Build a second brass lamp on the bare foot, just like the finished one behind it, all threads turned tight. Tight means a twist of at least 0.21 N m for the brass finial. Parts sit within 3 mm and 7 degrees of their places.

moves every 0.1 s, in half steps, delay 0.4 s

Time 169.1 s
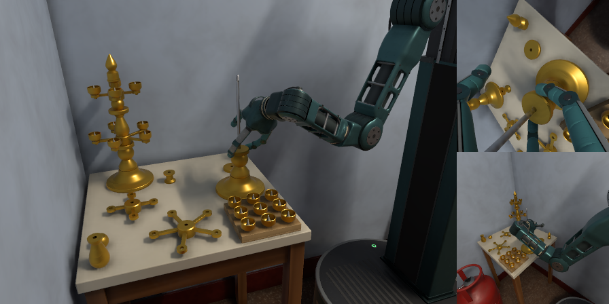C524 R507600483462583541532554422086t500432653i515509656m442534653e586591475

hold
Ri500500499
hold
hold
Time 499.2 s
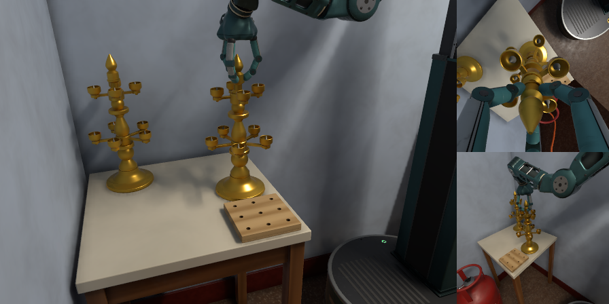C524 R504550478500600501560501420027t500477652i518510651m482511651e575508483

Ri502501500m498501500
R500500500500502500500
R500500500500516500500
R500500500500536498500t500498501i503502501m498501501
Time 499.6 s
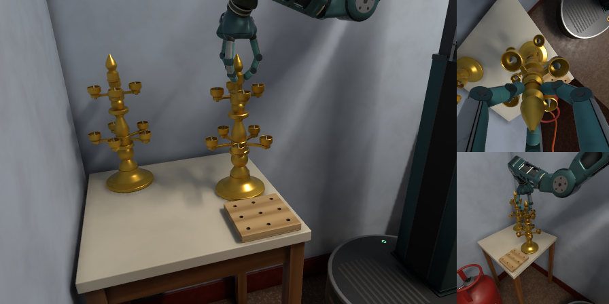C524 R503549478500600500559500419031t500475651i520512651m479512651e575508483

R500500500500566498500t500497501m497502501
R500500500500586500500i503502501
R500500500502576500500
R500500500502554500500t500499500
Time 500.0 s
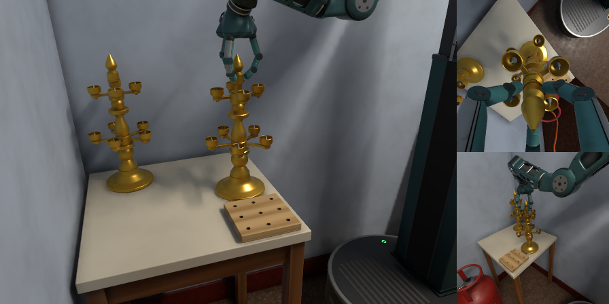C524 R503549478500600500549500413035t500473652i522513651m478513651e573506482

R500500500500528500500m499501500
Ri501501500
hold
hold
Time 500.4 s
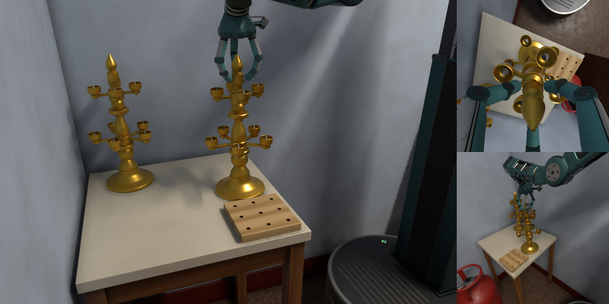C524 R503550478500600500504500400041t500471652i525514652m475514652e566496480

R500502500t500502500i499499500m502499500
R498504500t500508500i494496500m507496500
R500506500t500511500i491495500m510494500
R500504500t500511500i491495500m510494500
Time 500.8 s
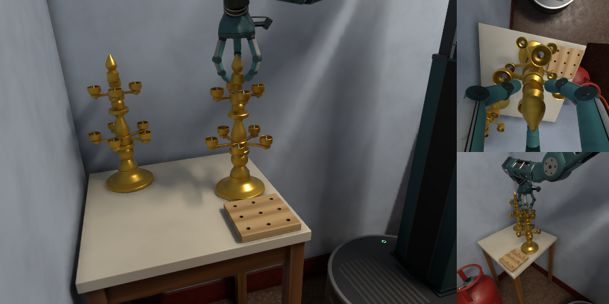C524 R503550478500600500496500400043t500470652i525515652m474515652e566495480

Rt500501499i498499499m502499499
R500502500500502500500t500509495i487493493m513493492
Rt500518489i476486484m524486483
Rt500523487i471484480m529483479
